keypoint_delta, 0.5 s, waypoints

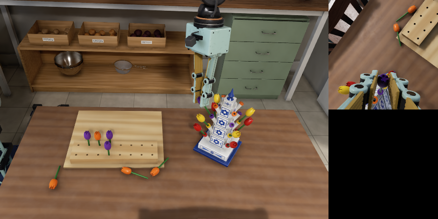R 155 601 742, 2 97 -25, -53 23 82, 23. Base. Camera 870, 3 66 75, 100 -5 0

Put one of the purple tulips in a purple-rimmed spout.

R515522504497501505504498495 B500500500
